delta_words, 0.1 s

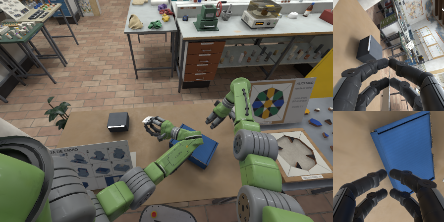R 250 680 439, -33 93 -17, -75 -36 -56, 3, tips 18 -9 147, 18 10 147, -18 9 147, -18 -10 147. L -95 645 418, -86 22 47, 4 -87 49, 0, tips 19 6 146, 18 -7 146, -18 -4 146, -18 9 147. Base. Camera 842, 0 79 62, 100 0 0

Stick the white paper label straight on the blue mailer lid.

R left 9 down 5 away 3 tipnear 1 ccw 8 tipright 1 close 1t500500500i500500500m500500500r500500500 L right 59 down 2 near 14 tipnear 1 cw 6 tipleft 1 open 1t500498499i500503498m500504497r500495497 B500500500
